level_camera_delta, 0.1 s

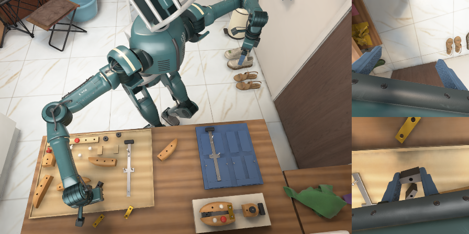R -330 942 86, 0 100 0, -96 0 -27, 37. L 363 775 777, -1 100 0, 38 0 92, 110. Base. Camera 1756, 1 89 46, 100 -2 0

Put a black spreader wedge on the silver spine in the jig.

R500467500500500500464 L500500500
